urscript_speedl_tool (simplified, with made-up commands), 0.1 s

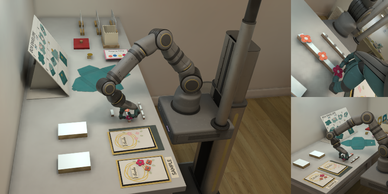R -8 889 1070, 0 100 0, 97 1 22, 16, tips 14 19 91, 14 59 92, 5 37 62. Base. Camera 900, 4 58 81, 100 -7 0

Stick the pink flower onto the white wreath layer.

speedl(in_tool([0.000, 0.000, 0.000, 0.00, 0.00, 0.00]), a=5)
rq_move(207)
set_thumb([0.003, -0.019, 0.001])
set_index([0.004, 0.027, 0.001])
set_middle([0.000, 0.000, 0.000])
set_base([0.000, 0.000, 0.00])
